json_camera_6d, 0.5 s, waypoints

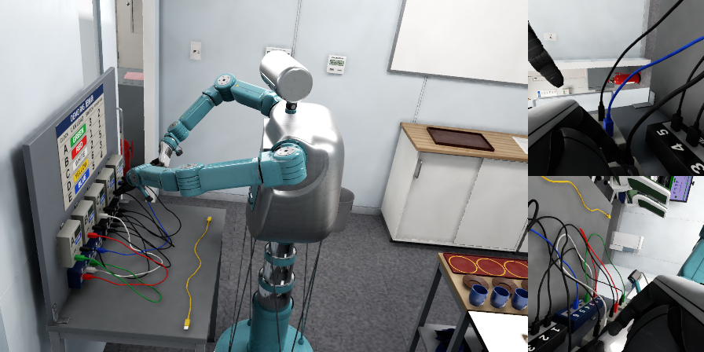R -459 -8 1841, -81 58 -4, 38 47 -80, 13, tips 15 27 125, 15 66 125, 7 44 74. L -559 58 1822, -79 52 33, -8 46 -89, 1, tips 21 -36 124, 16 -60 127, 7 -45 63. Base. Camera 1138, 10 -88 -46
{"right": {"position": [-0.459, -0.008, 1.841], "rotation": [0.444, 0.664, 0.601, 0.379, 0.469, -0.798], "gripper": 0.013, "thumb": [0.015, 0.027, 0.125], "index": [0.015, 0.066, 0.125], "middle": [0.007, 0.044, 0.074]}, "left": {"position": [-0.559, 0.058, 1.822], "rotation": [0.609, 0.725, 0.320, -0.078, 0.457, -0.886], "gripper": 0.001, "thumb": [0.021, -0.036, 0.124], "index": [0.016, -0.060, 0.127], "middle": [0.007, -0.045, 0.063]}, "base": [0.000, 0.000, 0.000]}

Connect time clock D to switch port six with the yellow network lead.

{"right": {"position": [-0.404, 0.063, 1.831], "rotation": [0.454, 0.672, 0.586, 0.351, 0.469, -0.810], "gripper": 0.013, "thumb": [0.016, 0.026, 0.125], "index": [0.015, 0.067, 0.125], "middle": [0.007, 0.043, 0.074]}, "left": {"position": [-0.539, 0.037, 1.801], "rotation": [0.617, 0.712, 0.335, -0.053, 0.462, -0.885], "gripper": 0.014, "thumb": [0.017, -0.026, 0.124], "index": [0.015, -0.068, 0.125], "middle": [0.007, -0.044, 0.069]}, "base": [0.000, 0.000, 0.000]}
